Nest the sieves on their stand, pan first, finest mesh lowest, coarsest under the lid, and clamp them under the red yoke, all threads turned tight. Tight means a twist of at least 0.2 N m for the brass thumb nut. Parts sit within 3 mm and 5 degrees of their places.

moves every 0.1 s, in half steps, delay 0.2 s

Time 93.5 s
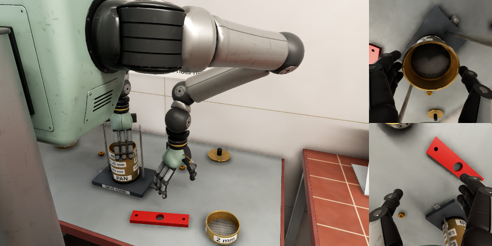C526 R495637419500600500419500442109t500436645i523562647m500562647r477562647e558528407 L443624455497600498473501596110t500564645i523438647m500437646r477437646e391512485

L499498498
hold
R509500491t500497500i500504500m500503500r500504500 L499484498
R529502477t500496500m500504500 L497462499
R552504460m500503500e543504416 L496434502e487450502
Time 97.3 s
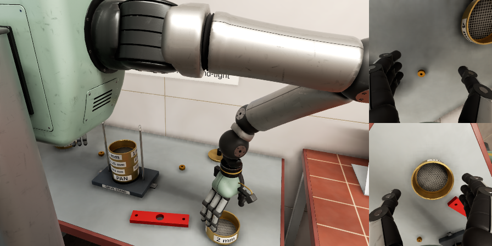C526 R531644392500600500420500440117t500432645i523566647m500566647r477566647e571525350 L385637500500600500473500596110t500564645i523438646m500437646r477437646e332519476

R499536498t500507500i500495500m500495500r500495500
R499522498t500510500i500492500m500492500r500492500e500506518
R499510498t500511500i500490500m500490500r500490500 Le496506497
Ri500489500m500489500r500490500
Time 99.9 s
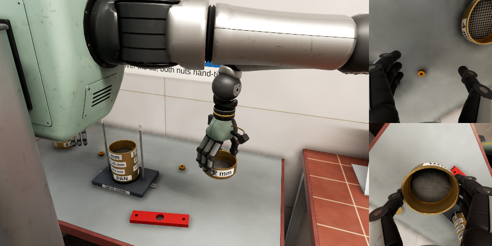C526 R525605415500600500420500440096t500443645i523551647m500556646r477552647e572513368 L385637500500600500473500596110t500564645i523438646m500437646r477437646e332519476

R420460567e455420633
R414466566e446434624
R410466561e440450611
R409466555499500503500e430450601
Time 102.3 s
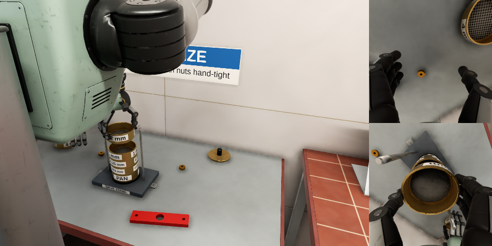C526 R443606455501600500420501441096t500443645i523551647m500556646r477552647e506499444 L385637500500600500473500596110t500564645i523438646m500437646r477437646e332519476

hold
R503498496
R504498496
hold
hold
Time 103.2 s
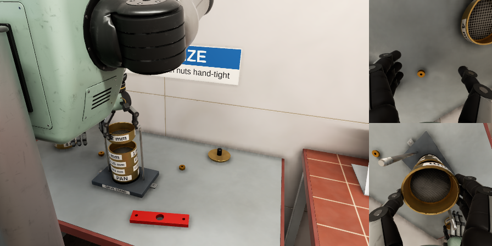C526 R444608455501600500420501441096t500443645i523551647m500556646r477552647e507499444 L385637500500600500473500596110t500564645i523438646m500437646r477437646e332519476

R504534498
R502524499
R501516497
R503512496
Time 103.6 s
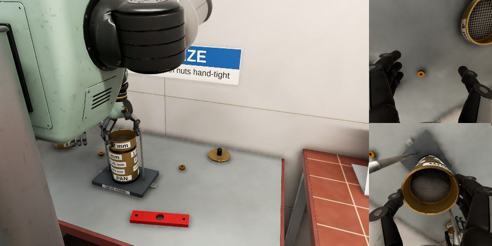C526 R444614455501600500420500440096t500443645i523551647m500556646r477552647e506505445 L385637500500600500473500596110t500564645i523438646m500437646r477437646e332519476

R503512496t500521500i500489500m500485500r500489500
Rt500507500i500496500m500495500r500496500
R501500497t500499500i500501500m500501500r500501500
hold
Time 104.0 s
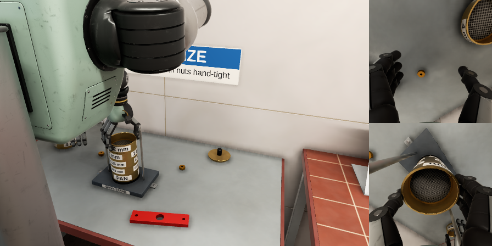C526 R444617455501600500420501440098t500441644i523552647m500557646r477552647e506506445 L385637500500600500473500596110t500564645i523438646m500437646r477437646e332519476

Ri500501500m500501500r500501500
Rt500500501i500501500m500501500r500501500
Rt500498500i500503500m500503500r500503500
Rt500494500i500508500m500506500r500508500
Rt500495500i500508500r500508500
Rt500497500i500506500m500503500
Rm500500501
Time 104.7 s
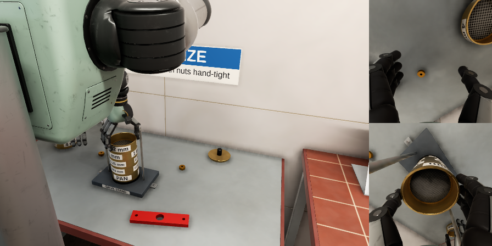C526 R444617455501600500420501440108t500437645i523558647m500562646r477559647e506507445 L385637500500600500473500596110t500564645i523438646m500437646r477437646e332519476

Rt500501500m500499500
hold
Rm500499500
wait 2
R501474497 L485500510t500503500i500497500m500498500r500497500
R504448498 L465502524i500496500m500497500
R507422501e514444488 L445506537
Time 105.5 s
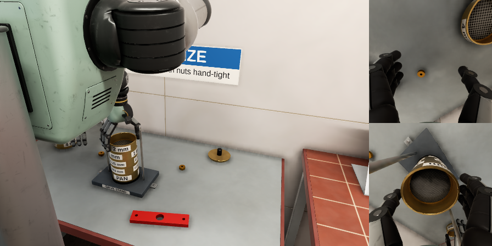C526 R444617455501600500420500440109t500436645i523562647m500563647r477562647e506505445 L385637500500600500473500596110t500565645i523438646m500437646r477437646e332519475

R515408504e524434481 L431508546e479512486
R534408510e538436474 L425508551e479518486
R554416518 L424508554500500500500
R575436525 L428508552
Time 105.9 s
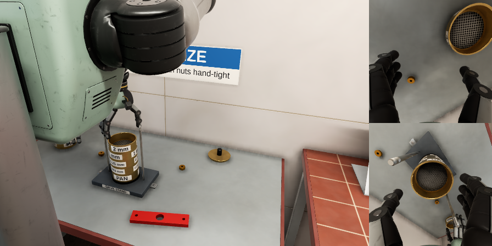C526 R446600456501600500420501441109t500436645i523562647m500563647r477562647e512492441 L372639510500600500473500596116t500567644i523434646m500434646r477434646e326521472

R588460532 L437508548500500500500
R596482534 L451504536
R599496535 L465502524
R598506534 L483500511
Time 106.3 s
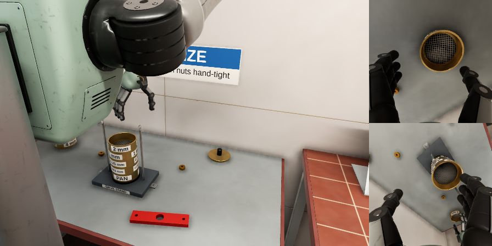C526 R463587462500600500420500441109t500436645i523562647m500563647r477562647e526486433 L357641521500600499473501596116t500567644i523434646m500434646r477434646e326523472

R598510534e545502470
R598520534e539510476
R593530534e535516480
R587546530502500499500 L501498497
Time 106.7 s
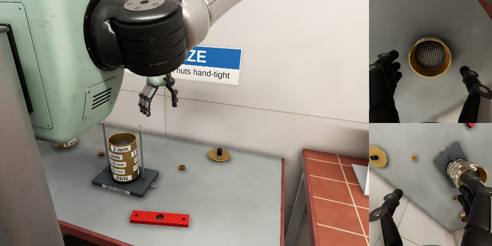C526 R484589470500600500420500441109t500436645i523562647m500563647r477562647e537487426 L354641524500600500473500596116t500567644i523434646m500434646r477434646e326523472

R573562526
R556580519
R542592512
R525596505
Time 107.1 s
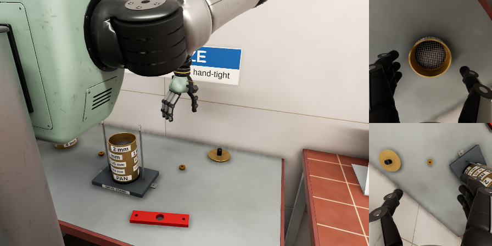C526 R501601477500600500420500441109t500436645i523562647m500563647r477562647e541496425 L354641524500600500473500596116t500567644i523434646m500434646r477434646e326523472

R511600499e489558519
R503600496
R501590497
R501572497
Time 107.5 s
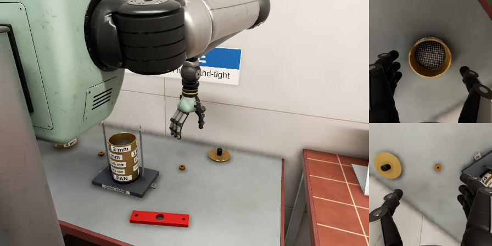C526 R506622479500600500420500440109t500436645i523562647m500563647r477562647e540509429 L354641524500600500473500596116t500567644i523434646m500434646r477434646e325523471

R501550497e495550503
R501524497e501536497
hold
hold
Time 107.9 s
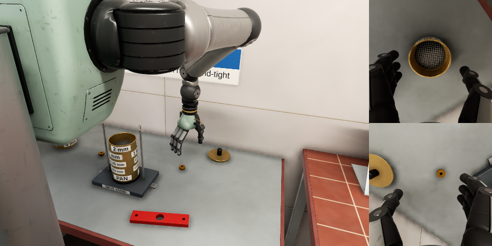C526 R505636479500600500420500440109t500436645i523562647m500563647r477562647e539519430 L354641524500600500473500596116t500567644i523434646m500434646r477434646e326523472

hold
hold
R501498497
L503496496
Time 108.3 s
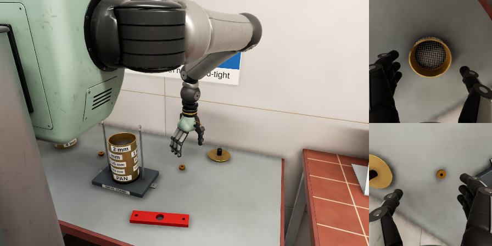C526 R505637479500600500420500440109t500436645i523562647m500563647r477562647e539519430 L354641523500600500473500596116t500567644i523434646m500434646r477434646e326523472

hold
L503496496
hold
hold
L504518498
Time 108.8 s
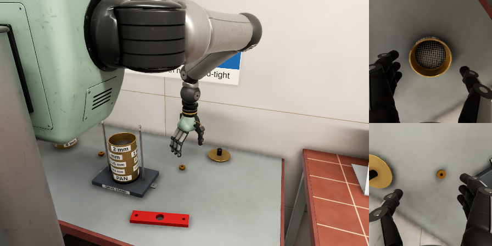C526 R505637479500600500420500440109t500436645i523562647m500563647r477562647e539519430 L354641523500600500473500596116t500567644i523434646m500434646r477434646e326523471

L505536497500502500500
L505544497
L503542496t500496500i500502500m500503500r500503500
L503534496t500492500i500506500m500506500r500506500
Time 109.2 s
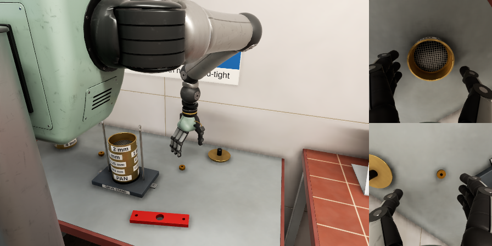C526 R505637479500600500420500440109t500436645i523562647m500563647r477562647e539519430 L355648523500600500474500596116t500567644i523434646m500434646r477434646e329527473

L501522497t500490500i500509500m500509500r500509500
L501508497t500490500i500510500m500510500r500510500
L500500496t500492500i500511500m500511500r500511500
Lt500506500i500511500m500501500r500506500
